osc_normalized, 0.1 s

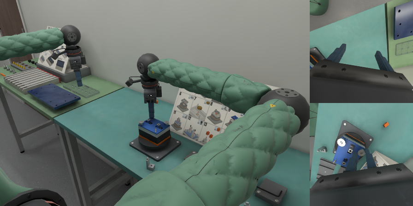R 775 70 978, 0 0 -100, 88 47 0, 24. L 784 459 1064, 0 0 -100, 71 71 0, 88. Camera 6 -388 1487, 77 44 -46, 47 -88 -5

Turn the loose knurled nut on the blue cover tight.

[0.001, 0.002, -0.002, 0.000, 0.001, 0.333, 0.56, 0.001, 0.003, -0.004, 0.000, 0.000, 0.000, -0.60]
